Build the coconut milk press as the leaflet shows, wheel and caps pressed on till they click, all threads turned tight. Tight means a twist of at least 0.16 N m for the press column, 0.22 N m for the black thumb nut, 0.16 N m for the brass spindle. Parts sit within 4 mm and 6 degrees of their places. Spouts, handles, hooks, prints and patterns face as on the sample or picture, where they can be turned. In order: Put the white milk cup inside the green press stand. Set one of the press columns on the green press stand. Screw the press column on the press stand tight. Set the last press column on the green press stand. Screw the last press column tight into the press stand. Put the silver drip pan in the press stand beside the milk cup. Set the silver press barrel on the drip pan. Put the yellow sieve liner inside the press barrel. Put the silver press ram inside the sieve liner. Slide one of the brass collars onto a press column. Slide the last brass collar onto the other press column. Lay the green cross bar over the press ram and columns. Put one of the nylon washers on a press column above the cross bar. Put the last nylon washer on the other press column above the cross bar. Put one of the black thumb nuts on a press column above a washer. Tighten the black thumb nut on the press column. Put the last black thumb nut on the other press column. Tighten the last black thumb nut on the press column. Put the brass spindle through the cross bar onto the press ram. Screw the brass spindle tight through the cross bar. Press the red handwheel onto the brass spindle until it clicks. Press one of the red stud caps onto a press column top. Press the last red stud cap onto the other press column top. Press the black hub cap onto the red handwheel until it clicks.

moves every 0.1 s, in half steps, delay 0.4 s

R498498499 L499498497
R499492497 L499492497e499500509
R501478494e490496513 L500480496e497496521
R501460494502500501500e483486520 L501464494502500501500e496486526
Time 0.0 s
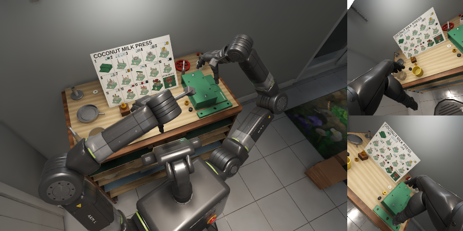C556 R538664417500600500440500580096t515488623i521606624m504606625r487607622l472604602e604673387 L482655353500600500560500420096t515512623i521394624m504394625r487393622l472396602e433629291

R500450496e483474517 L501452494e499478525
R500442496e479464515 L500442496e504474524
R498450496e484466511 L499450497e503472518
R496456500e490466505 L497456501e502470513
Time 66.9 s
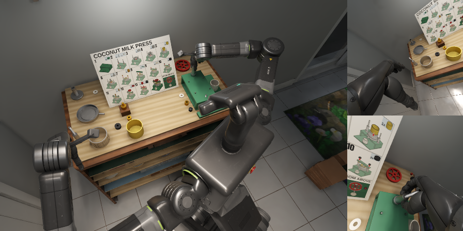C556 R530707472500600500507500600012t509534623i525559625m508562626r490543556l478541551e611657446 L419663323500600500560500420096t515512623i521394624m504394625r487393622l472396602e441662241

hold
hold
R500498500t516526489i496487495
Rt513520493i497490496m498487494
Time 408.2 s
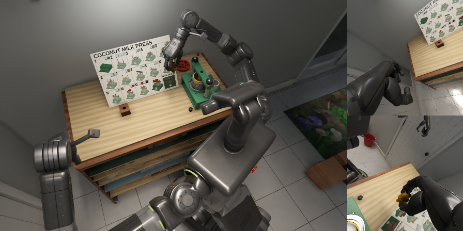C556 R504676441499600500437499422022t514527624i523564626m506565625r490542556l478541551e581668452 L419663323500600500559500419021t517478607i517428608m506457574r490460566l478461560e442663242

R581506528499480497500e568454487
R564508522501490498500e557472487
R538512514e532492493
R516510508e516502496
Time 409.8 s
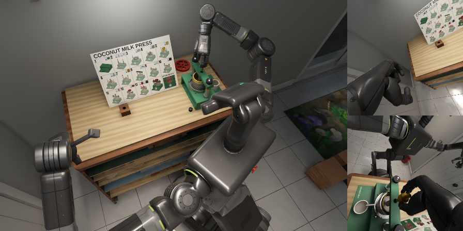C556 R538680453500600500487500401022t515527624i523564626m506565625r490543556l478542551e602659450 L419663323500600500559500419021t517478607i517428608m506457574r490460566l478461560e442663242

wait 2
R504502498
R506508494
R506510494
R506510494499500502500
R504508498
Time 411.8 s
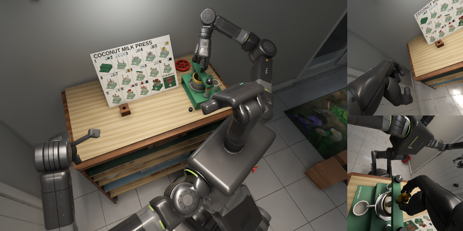C556 R539685452500600500487500401022t515527624i523564626m506565625r490543556l478542551e604661449 L419663323500600500559500419021t517478607i517428608m506457574r490460566l478461560e442663242

R501506498
R501506498
hold
hold
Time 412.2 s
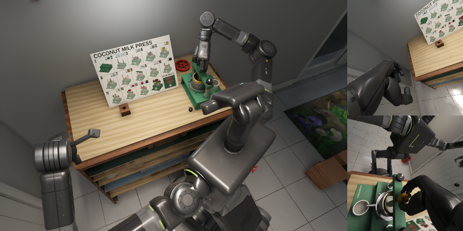C556 R539688452500600500487500401022t514527624i523564625m506565625r490543556l478542551e605663449 L419663323500600500559500419021t517478607i517428608m506457574r490460566l478461560e442663242

Rt504521494i499491497m500493498
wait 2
R501502498498510499500
R500504500499528497500t504522493m499492497
R502504501501558498500
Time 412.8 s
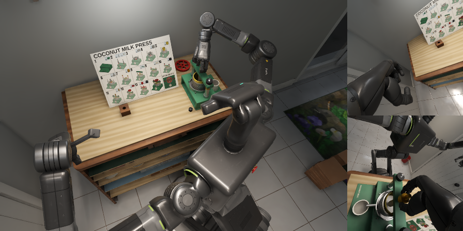C556 R539688452499600500487500401022t513527624i523563625m506564625r490543556l478542551e605663449 L419663323500600500559500419021t517478607i517428608m506457574r490460566l478461560e442663242

R504500498500588500500t503522493i498491497m500490496
R504500498500602500500e585512467
R504500498500604500500
R504500498500604500500
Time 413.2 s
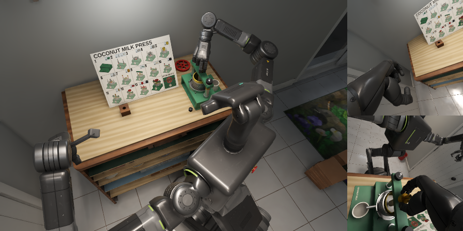C556 R539689452501600500473500404022t514527624i524562625m506565625r490543556l478542551e607663449 L419663323500600500559500419021t517478607i517428608m506457574r490460566l478461560e442663242

R503500499500604500500
R503500499500604500500t506520494
R505500499500604500500
R505502499500604500500
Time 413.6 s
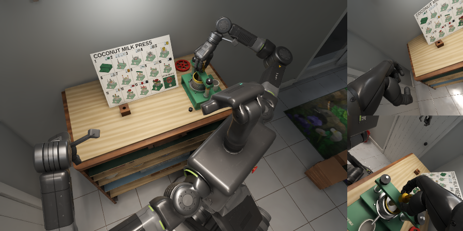C556 R538689452501600500411501455022t512527624i523563625m506566625r490543556l478542551e626667441 L419663322500600500559500419021t517478607i517428608m506457574r490460566l478461560e442663242

R505502499500604500500
R507502497500604500500t505518495i498488497m499487495
R505502496501604498500e458474524
R505502496499606497500t503517495i498486496
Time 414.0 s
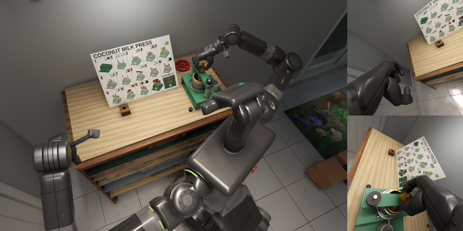C556 R538689452500600499405500530022t513529624i524564625m507567626r490543556l478542551e634669436 L419663323500600500559500419021t517478607i517428608m506457574r490460566l478461560e442663242

R505502496499602497500
R505502496499588497500
R507502497499572497500
R507502497499564497500e447462515
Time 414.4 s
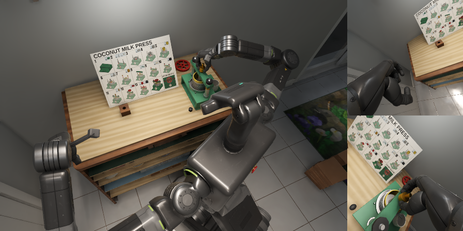C556 R538689452499600500452500588022t516530624i524566626m506567626r490543556l478542551e626664441 L419663323500600500559500419021t517478607i517428608m506457574r490460566l478461560e442663242

R506502494499564497500t499517494e452432502
R506502494498570499500e452412490
R506502494498574499500e454410484
R506500494499574497500e449420481
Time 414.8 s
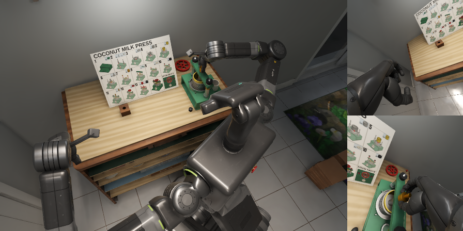C556 R538689452499600500502500600022t517529624i525565626m506566625r490543556l478542551e614660446 L419663323500600500559499419021t517478607i517428608m506457574r490460566l478461560e442663242

R506500494498572496500e450436482
R506500494498550499500e465462488
R507500492498522499500e487484495
Rt498518495m500489496
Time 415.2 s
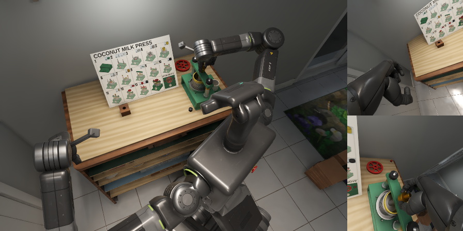C556 R538689452499600501556500583022t516529624i525565626m506566625r490543556l478542551e601640444 L419663323500600499559499419021t517478607i517428608m506457574r490460566l478461560e442663242

hold
R502496497500500500500
Rt496518494
hold
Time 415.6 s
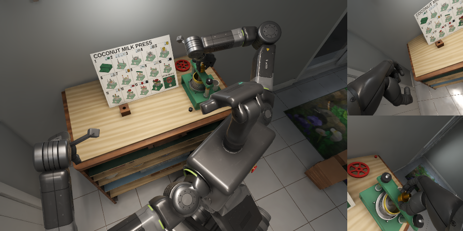C556 R538689452500600500573500568022t517528624i525564626m506565625r490543556l478542551e597635442 L419663323500600500559499419021t517478607i517428608m506457574r490460566l478461560e442663242

hold
R501496498500500500500
hold
hold
hold
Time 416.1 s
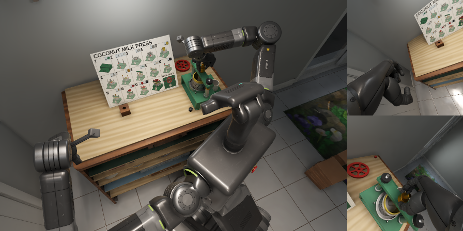C556 R538689453500600501573500568022t515528624i525564626m506565625r490543556l478542551e596635442 L419663323500600500559500419021t517478607i517428608m506457574r490460566l478461560e442663242

hold
R501496498
hold
hold
hold
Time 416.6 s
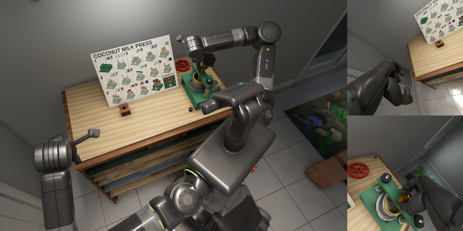C556 R538689453500600501573500568022t514527624i524563625m506565625r490543556l478542551e596635442 L419663323500600500559500419021t517478607i517428608m506457574r490460566l478461560e442663242

R504500493500496500500t500513497i498493498m500493498
R506502490498488499500t500503499i500498499m500498499e510492495
R506502490498474499500t500499500i500501500m500501500e521486489
R505502491498456499500t499498500i500501500m500501500e533498492
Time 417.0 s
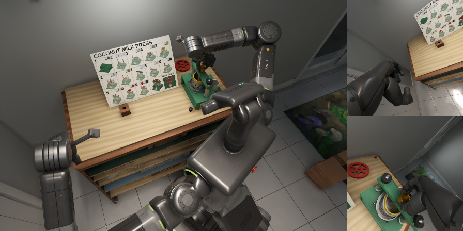C556 R538689453500600501573500568022t513527624i524563625m506565625r490543556l478542551e596635442 L419663323500600500559500419021t517478607i517428608m506457574r490460566l478461560e442663242

R506502494498430499500t498498500i499501500m500502500e558520497
R505500496497406501500t499497500i499500500m500502500e582550503
R501500498499394502500i499500499m500504500
R500500500500392500500t500498500
